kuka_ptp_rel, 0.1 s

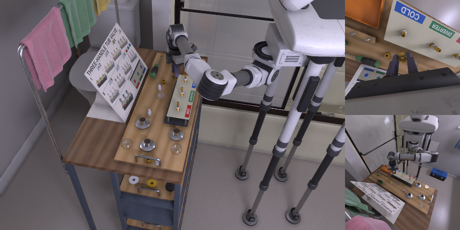R joints -47 106 80 121 71 90 81, 625 -113 129, 0 0 -100, -40 92 0, 21. Torso joints 596. Camera 663 1103 1096, -2 -69 -72, -100 1 2

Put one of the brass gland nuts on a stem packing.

PTP_REL {A1 -0.43, A2 0.52, A3 -1.42, A4 2.21, A5 -1.25, A6 -0.07, A7 -2.06}
GRIP(15.6)
